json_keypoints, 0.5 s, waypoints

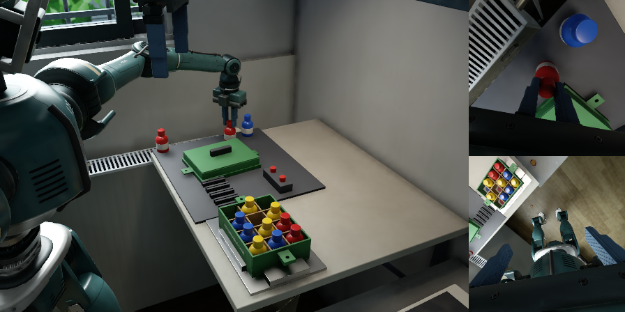R 351 -25 1410, 0 0 -100, 0 -100 0, 110. L 323 734 945, 0 0 -100, 90 -43 0, 23. Base. Camera 529 -637 1597, -12 86 -49, 99 13 -1
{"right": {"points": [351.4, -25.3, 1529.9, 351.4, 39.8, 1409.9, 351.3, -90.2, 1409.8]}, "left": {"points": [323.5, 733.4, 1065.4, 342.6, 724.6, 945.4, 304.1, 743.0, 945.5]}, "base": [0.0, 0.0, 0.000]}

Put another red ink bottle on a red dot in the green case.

{"right": {"points": [351.4, -25.3, 1529.9, 351.3, 39.8, 1409.9, 351.3, -90.2, 1409.9]}, "left": {"points": [332.4, 700.7, 1140.3, 349.4, 693.6, 1020.3, 316.3, 709.7, 1020.3]}, "base": [0.0, -0.1, 0.000]}
